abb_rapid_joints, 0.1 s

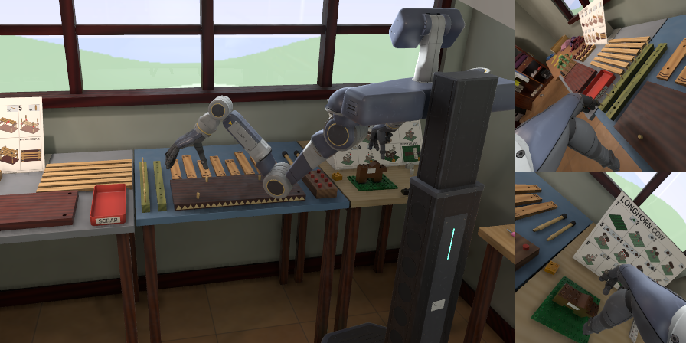R joints 48 100 -101 129 52 -79 99, 412 -160 136, 1 0 -100, 98 -17 1, 71, tips 15 -3 125, 20 98 127, 4 68 118, -10 40 66, -22 39 59. L joints 34 48 16 90 -18 -98 3, 434 580 167, 0 0 -100, -50 -87 0, 96, tips 15 12 123, 21 -106 124, 4 -106 125, -13 -107 122, -28 -104 102. Torso joints 524. Base. Camera -1062 970 804, 85 -36 -39, -38 -92 3
T_ROB_R: MoveAbsJ [48.4,99.7,-100.7,129.1,52.4,-78.6,98.6], vmax, fine, tool0;
T_ROB_R: g_MoveTo 71.0;
T_ROB_R: Set_thumb [15.1,-3.1,125.5];
T_ROB_R: Set_index [19.7,97.7,126.6];
T_ROB_R: Set_middle [3.6,68.0,118.3];
T_ROB_R: Set_ring [-9.7,40.5,65.7];
T_ROB_R: Set_little [-21.8,39.5,59.3];
T_ROB_L: MoveAbsJ [33.9,47.8,15.7,89.8,-18.5,-98.5,2.7], vmax, fine, tool0;
T_ROB_L: g_MoveTo 96.0;
T_ROB_L: Set_thumb [15.0,12.0,123.1];
T_ROB_L: Set_index [21.1,-105.7,124.2];
T_ROB_L: Set_middle [4.0,-106.2,125.3];
T_ROB_L: Set_ring [-12.6,-106.9,121.5];
T_ROB_L: Set_little [-28.2,-104.4,102.2];
Set_torso [523.7];
Set_base [0.0,0.0,0.0];

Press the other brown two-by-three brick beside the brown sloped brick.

T_ROB_R: g_MoveTo 96.0;
T_ROB_R: Set_thumb [15.1,-11.5,123.3];
T_ROB_R: Set_index [23.6,106.0,124.3];
T_ROB_R: Set_middle [6.6,105.0,125.3];
T_ROB_R: Set_ring [-9.8,40.5,65.7];
T_ROB_R: Set_little [-21.6,39.5,59.4];
Set_base [0.1,0.1,0.0];
